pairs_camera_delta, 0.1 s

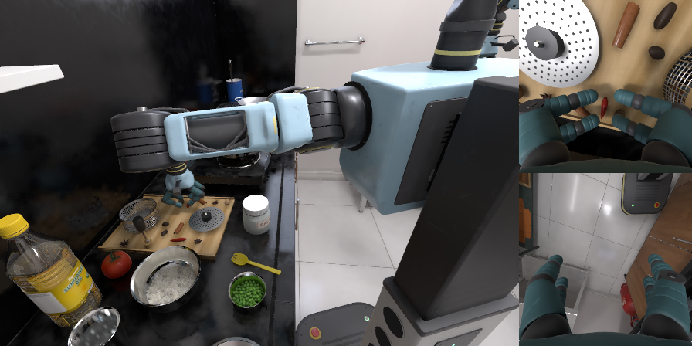R 658 -285 757, 5 84 53, -97 16 -16, 112, tips 19 -66 131, 19 66 131, -19 66 131, -19 -66 131. L -244 106 795, 5 85 53, -98 14 -14, 17, tips 19 17 109, 19 -16 108, -19 -15 108, -19 16 108. Base. Camera 535, -5 -84 -54

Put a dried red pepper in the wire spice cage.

R: position x=+0 y=+0 z=+0 rotation rx=+0.1 ry=+0.0 rz=+0.0 | L: position x=+1 y=+7 z=+4 rotation rx=+0.2 ry=+0.4 rz=-0.1 grip=+1 thumb thumb_x=+0 thumb_y=+0 thumb_z=+1 index index_x=+0 index_y=+0 index_z=+1 middle middle_x=+0 middle_y=-2 middle_z=+1 ring ring_x=+0 ring_y=+1 ring_z=+1 | base forward=+0 left=+0 turn_left=+0.0
